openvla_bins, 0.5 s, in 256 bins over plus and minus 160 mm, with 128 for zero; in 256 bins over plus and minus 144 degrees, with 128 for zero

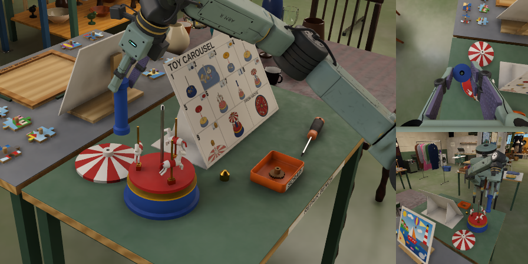R -158 -109 1108, -46 63 63, 45 -45 77, 35. Base. Camera 835, 4 -85 -52

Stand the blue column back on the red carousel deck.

186 75 133 129 118 122 53 128 128 128
